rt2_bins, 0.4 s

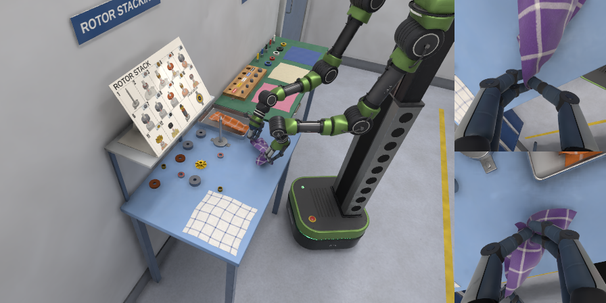R 582 11 75, 5 -3 -100, -68 -73 -2, 0, tips 0 -5 142, 12 6 144, -12 6 144. L 510 175 74, 26 0 -96, -92 -31 -25, 0, tips 0 4 141, 12 -9 145, -12 -5 144. Base. Camera 815 1207 1153, -6 -71 -70, -100 6 2

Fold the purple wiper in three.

0 125 115 151 124 118 130 255 128 128 128 128 128 128 128 128 128 114 111 151 114 115 150 255 128 128 128 128 128 128 128 128 128 128 128 128
